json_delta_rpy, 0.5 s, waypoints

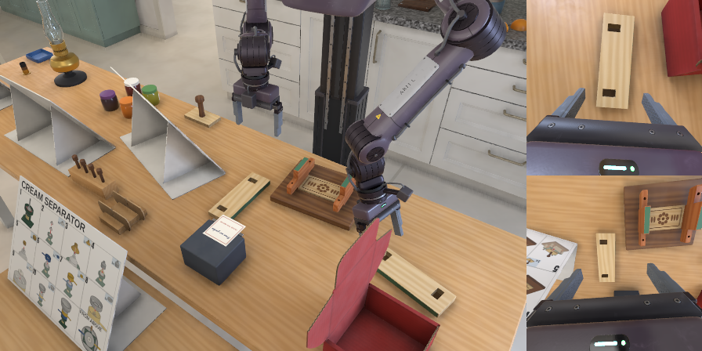R 372 -46 1040, 0 0 -100, 0 100 0, 110. L 451 353 872, 14 39 -91, 94 -33 0, 97. Base. Camera 1160 473 1666, -64 -41 -65, -51 86 -4

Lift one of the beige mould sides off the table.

{"right": {"rotation": {"roll": 0.1, "pitch": -0.1, "yaw": 0.0}}, "left": {"position": {"x": 7.6, "y": 23.6, "z": -54.3}, "rotation": {"roll": 0.4, "pitch": 0.1, "yaw": 0.0}}}
